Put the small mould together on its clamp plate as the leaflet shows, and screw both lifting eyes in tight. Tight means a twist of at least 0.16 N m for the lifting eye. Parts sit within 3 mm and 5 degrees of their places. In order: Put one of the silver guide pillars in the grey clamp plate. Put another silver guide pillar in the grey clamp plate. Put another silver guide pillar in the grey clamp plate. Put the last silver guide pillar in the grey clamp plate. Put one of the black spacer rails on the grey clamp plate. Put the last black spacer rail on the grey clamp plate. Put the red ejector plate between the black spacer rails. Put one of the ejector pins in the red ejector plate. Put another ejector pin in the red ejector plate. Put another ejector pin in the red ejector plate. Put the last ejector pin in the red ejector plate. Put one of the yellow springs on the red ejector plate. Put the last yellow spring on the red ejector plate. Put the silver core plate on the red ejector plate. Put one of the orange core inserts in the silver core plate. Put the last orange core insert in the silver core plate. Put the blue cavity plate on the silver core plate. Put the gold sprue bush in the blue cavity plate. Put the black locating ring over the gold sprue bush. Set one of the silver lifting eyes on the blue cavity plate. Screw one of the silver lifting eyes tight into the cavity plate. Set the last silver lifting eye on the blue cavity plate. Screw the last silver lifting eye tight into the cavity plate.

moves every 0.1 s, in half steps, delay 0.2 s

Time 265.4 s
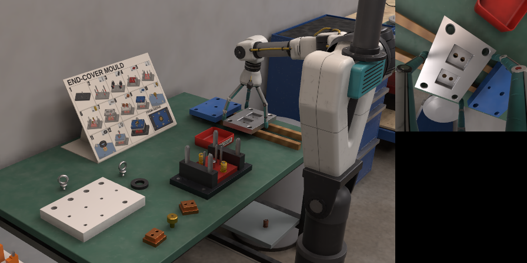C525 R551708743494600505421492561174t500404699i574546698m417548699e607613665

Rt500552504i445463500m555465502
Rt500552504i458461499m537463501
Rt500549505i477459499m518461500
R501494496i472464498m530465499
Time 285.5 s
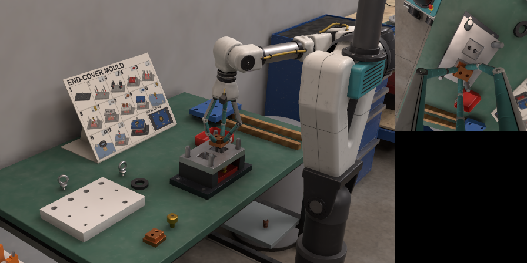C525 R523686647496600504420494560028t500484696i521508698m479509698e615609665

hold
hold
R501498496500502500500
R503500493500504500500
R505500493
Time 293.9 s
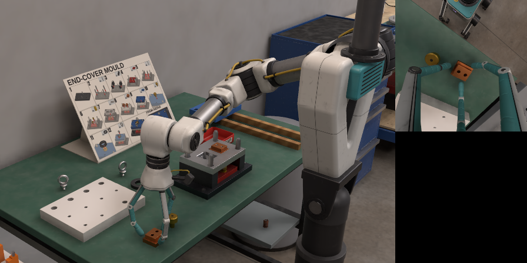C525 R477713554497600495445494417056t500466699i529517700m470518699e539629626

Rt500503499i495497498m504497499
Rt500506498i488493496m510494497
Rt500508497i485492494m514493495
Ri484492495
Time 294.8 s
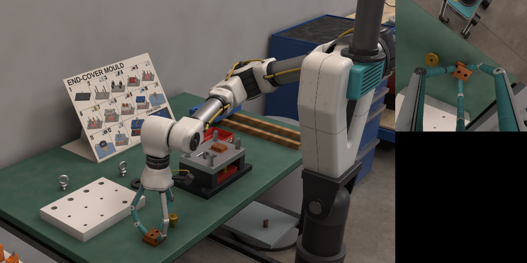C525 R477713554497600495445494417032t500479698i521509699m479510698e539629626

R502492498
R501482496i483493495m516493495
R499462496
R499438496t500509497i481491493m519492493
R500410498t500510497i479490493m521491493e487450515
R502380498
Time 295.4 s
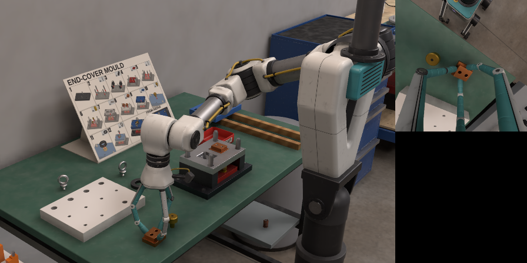C525 R477710554497600495445494417030t500481698i521509699m479510699e539627627

R502364502502496500500
R505360505500492500500i478492493
R511382522500482500500
R521412547500470498500
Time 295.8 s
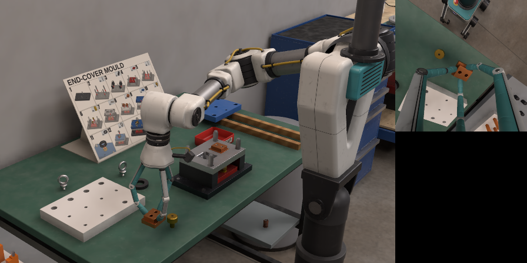C525 R477691554496600495445494416030t500482698i521509699m479509699e536616630

R530446571502460498500
R536472586502454500500
R539488592500452500500
R540494594500452500500t500509497m522493493
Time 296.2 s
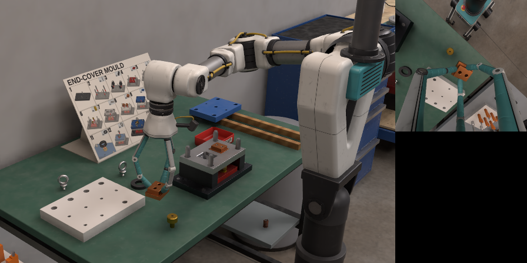C525 R481677563497600495460494408029t500482698i520509699m479509699e542609639

R541496593500452498500
R541496593502452498500
R539498592502452500500
R539498592502450500500e577480550
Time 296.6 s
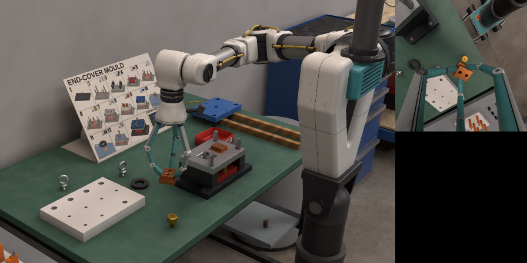C525 R487677579499600494487494401029t500482697i520509699m479510699e554607649

R539496592500450500500t500508498i477492492
R540496594500452500500
R541496593502452500500
R541496593502452500500
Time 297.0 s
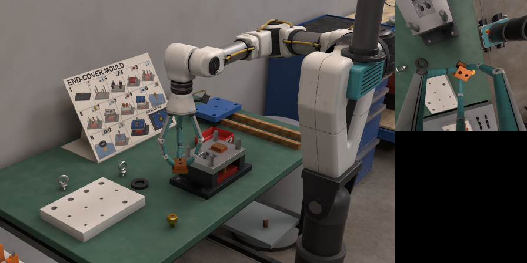C525 R494677595500600494515494401029t500482697i520509699m479510699e567604657

R540496594502452498500
R540496594500452498500i477493492
R540496594500452500500
R541496591500452500500
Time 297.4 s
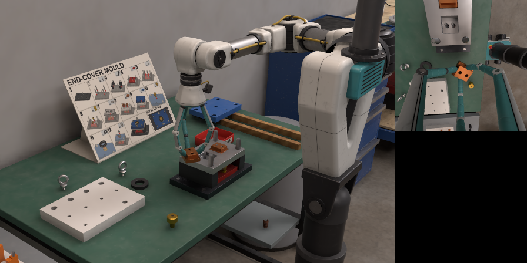C525 R500677611502600495542494409029t500483697i520509699m479510699e579603662

R541500591502450500500e569488517
R539508590502450500500e565488514
R532526577502456500500i476494492m523493493
R524546554502466500500
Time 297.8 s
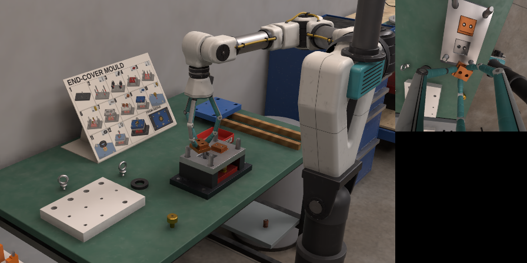C525 R507677627503600495565494424029t500483697i520510699m479510699e590601665

R515548529500476500500
R507534511t500507498i476493492
Rm524494493
Rm524494492
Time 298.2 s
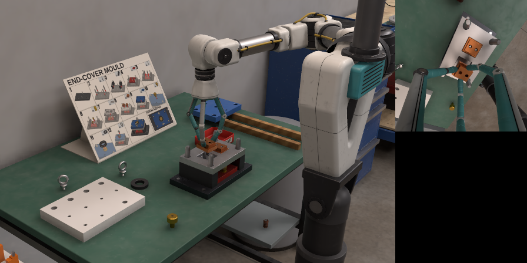C525 R511685636504600496579494438029t500483697i520510699m479510699e595603666

hold
hold
Rt500506498
R499498496
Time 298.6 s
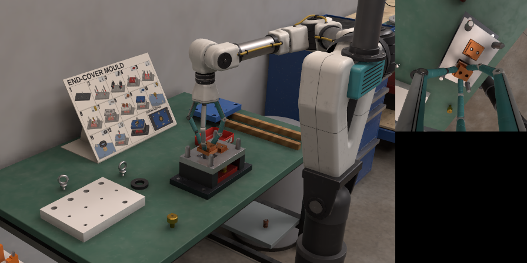C525 R511686637504600496579494439029t500483697i520510699m479510699e595603666

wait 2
Rm524494492
hold
R501496496500498500500i476494492
Rt500505498
hold
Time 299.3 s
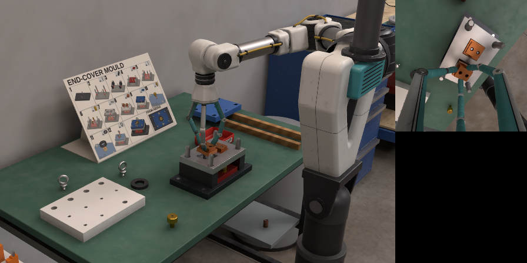C525 R511686636504600496579494439029t500483697i520510699m479511699e595603666

hold
R500496498m524495492
R500500498t500505499
R500504498
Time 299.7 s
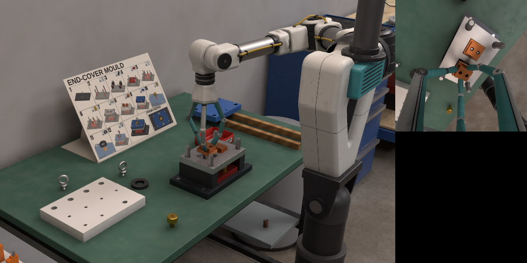C525 R511686636504600496580494440029t500483697i520510699m479511699e595604666

R501506496
R501508496
R501508496
R502508498
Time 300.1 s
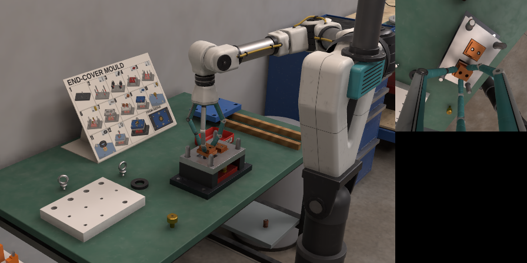C525 R511688636504600496580494440029t500483697i520510699m479511699e595604666

R500506498t500504499
R500506498
R498504498
R498502498
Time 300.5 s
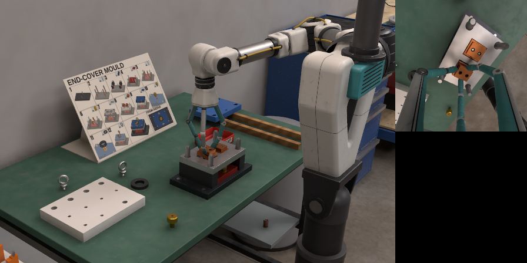C525 R511690637504600496580494440029t500483697i520510699m479511699e595605666

R498502498
R498504498
R500506498
R499510496
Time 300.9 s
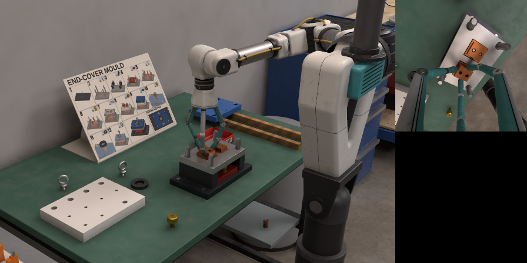C525 R510691637504600496580494440029t500483697i520510699m479511699e594606665

R500496498t499503500i475494492
hold
hold
hold
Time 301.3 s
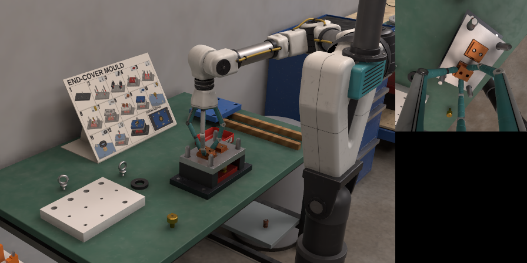C525 R510691637504600496580494440029t500484698i520511699m479512699e594606665

Rt499502499
R500498498
Ri475494491
R500490498
R500480498
R502472498i475495492
R503470495
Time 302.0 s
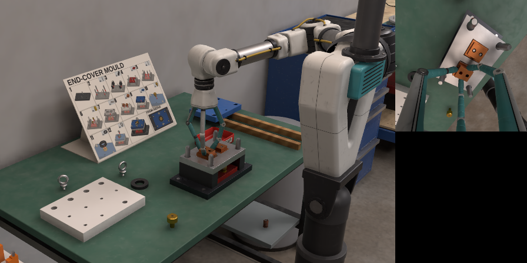C525 R510690637504600496580494440029t500483697i520511699m479512699e594605665

R505474495
hold
hold
Rt499502500
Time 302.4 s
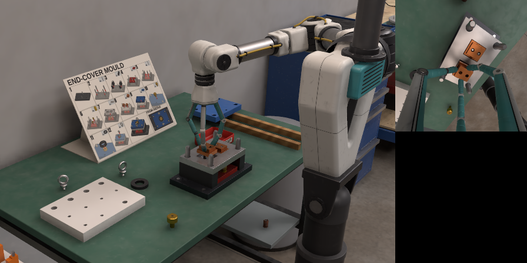C525 R511686637504600496580495440029t500483697i520511699m479511699e595604666

Rt499502500
hold
Rm524495492
R499496496500502500500
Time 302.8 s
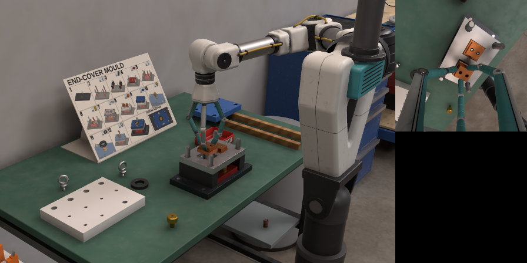C525 R511686637504600496580494440030t500483698i520511699m479511699e595604666

Rt499502499
Rt499502499
Rt499502499
Rt499502499
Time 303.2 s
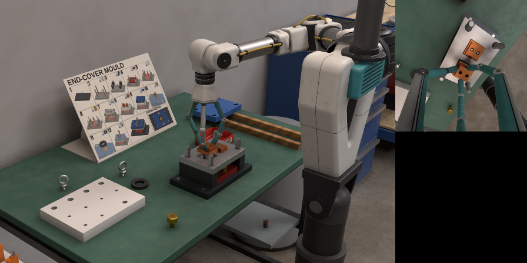C525 R511686637504600496579494439030t500483698i520511699m479511699e595604666

hold
Rt499502500
Rt499502500
R500498498t499502500
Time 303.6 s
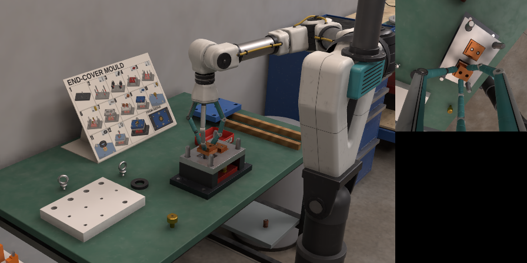C525 R511686637504600496579494439030t500483697i520511699m479511699e595604666

R500502498t499502499
R499504496t499502499
R501506496t499502499
R501506496t499502500
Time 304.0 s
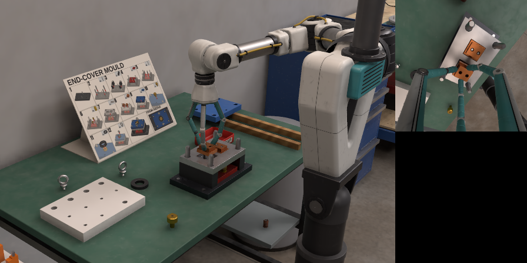C525 R510687637504600496579494439030t500483698i520511699m479511699e595604666

R502508498t499502500
R500508498t499502500
R500508498t499502499
R499506496t499502499
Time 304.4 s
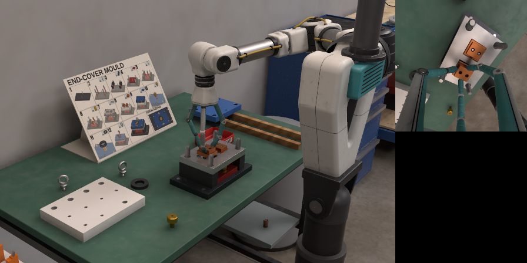C525 R510689637504600496579494439030t500483698i520511699m479511699e595605666

R500504498t499502499
R498502498t499502500
Rt499502500
R498504498t499502500i475494492
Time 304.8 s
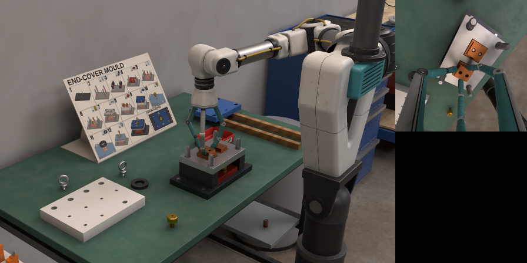C525 R510690637504600496579494439030t500483698i520511699m479511699e594606665

R498508498t499502499
R500512498t499501499
R498496498t499501500i475494492
Rt499500500
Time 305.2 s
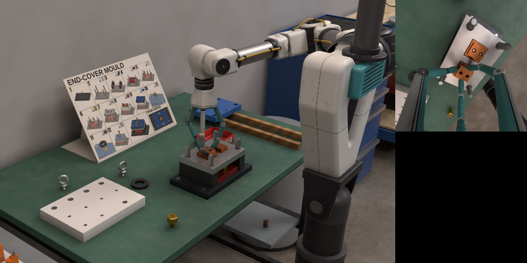C525 R510691637504600496579494439030t500484697i520512699m479513698e594606665

Rt499500500
Rt499501500
Rt500508497i480488493m520488494
hold
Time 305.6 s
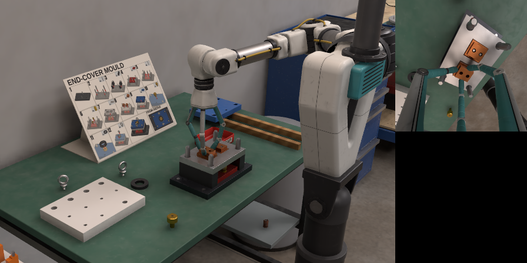C525 R510690637504600496579494439030t500484697i520512699m479513699e594606665

R496490501t500507497
R498480500t500506498i478491493m520492493
R500472498i478492493m521492493
R503470497
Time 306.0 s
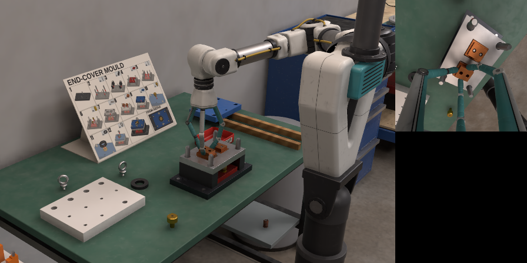C525 R510690637504600496579494439028t500485696i520509699m479510699e594606665

R503476495i478493493
Rm521493493
hold
R502494498m522493493
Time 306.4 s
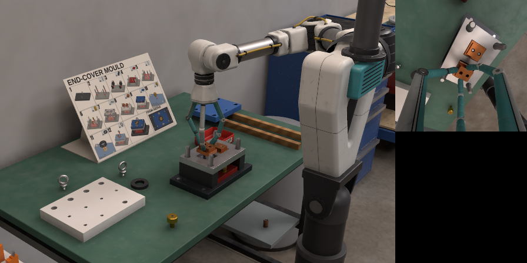C525 R510686637504600496579494439028t500485696i520509699m479510699e595604666

Ri477494493
hold
hold
R501494496m522494493
R503492493t500505499m523494493
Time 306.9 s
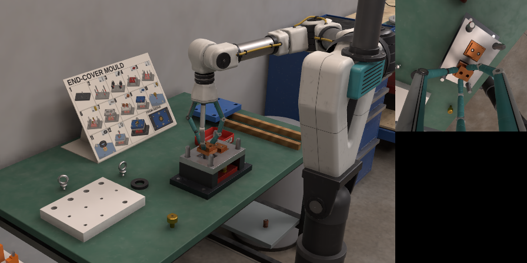C525 R510686637504600496579494439028t500485696i520510699m479510699e595604666

hold
Ri476494492
Rm523493492
Rt500504498
hold
Rt500504499
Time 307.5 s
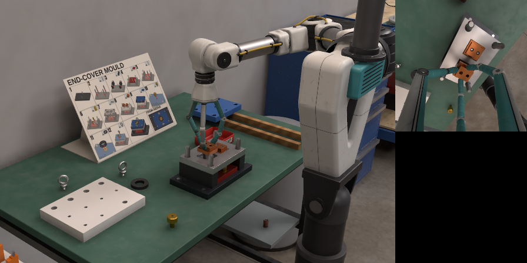C525 R510686637504600496579494439028t500485697i520510699m479511699e595604666

R502498498m524494492
R502502498i475494492
R502504498t500504499
R499506496
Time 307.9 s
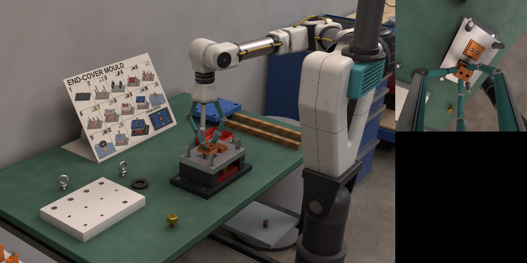C525 R511686637504600496579494439028t500485697i520510699m479511699e595604666

R499506496i475495492
R499508496t500503499
R502508498
R502508498
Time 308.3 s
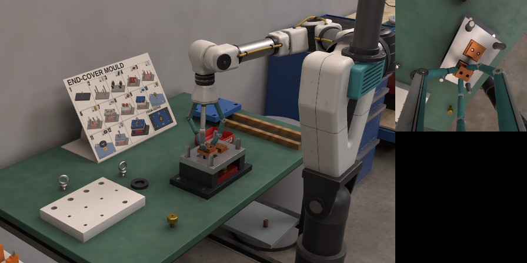C525 R510687637504600496579494439028t500485697i520510699m479511699e595605666

R502506498m524495492
R500504498
R498502498
R498502498
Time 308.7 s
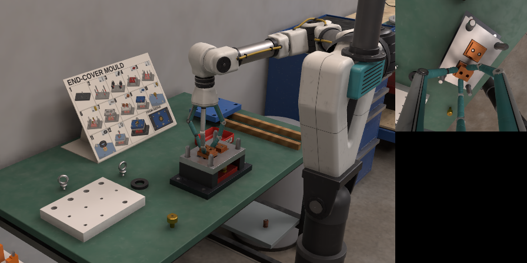C525 R511689637504600496579494439028t500485697i520510699m479511699e595606665

R498502498t500502499i475495492
R500504498
R500508498t500502500
R502512498i476495492m524495492
